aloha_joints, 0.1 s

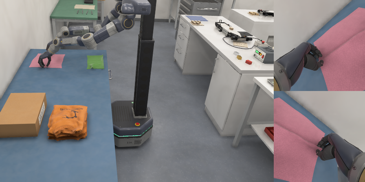R joints 9 44 -31 50 6 -52 23, 689 -164 815, 5 0 -100, 100 -7 5, 6, tips 16 42 121, 21 61 124, 4 65 124, -12 62 122, -28 64 109. L joints 9 64 -85 39 42 -40 43, 705 83 816, 5 -1 -100, -100 7 -5, 14, tips 16 -35 123, 21 -62 125, 4 -65 125, -12 -62 122, -28 -63 109. Torso joints 611. Base. Camera 296 1975 1727, -16 -84 -52, -99 14 7
[0.166, 1.121, -1.481, 0.681, 0.736, -0.697, 0.758, 0.14, 0.016, -0.035, 0.123, 0.021, -0.062, 0.125, 0.004, -0.065, 0.125, -0.012, -0.062, 0.122, -0.028, -0.063, 0.109, 0.160, 0.764, -0.544, 0.873, 0.111, -0.900, 0.408, 0.06, 0.016, 0.042, 0.121, 0.021, 0.061, 0.124, 0.004, 0.065, 0.124, -0.012, 0.062, 0.122, -0.028, 0.064, 0.109, 0.611, 0.000, 0.000, 0.000]

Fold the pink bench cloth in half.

[0.166, 1.121, -1.481, 0.681, 0.737, -0.696, 0.758, 0.11, 0.015, -0.036, 0.123, 0.021, -0.062, 0.125, 0.004, -0.066, 0.124, -0.012, -0.061, 0.122, -0.028, -0.063, 0.109, 0.160, 0.764, -0.544, 0.872, 0.111, -0.900, 0.407, 0.00, 0.016, 0.039, 0.122, 0.021, 0.060, 0.124, 0.004, 0.063, 0.124, -0.012, 0.061, 0.122, -0.028, 0.064, 0.109, 0.611, 0.000, 0.000, 0.000]
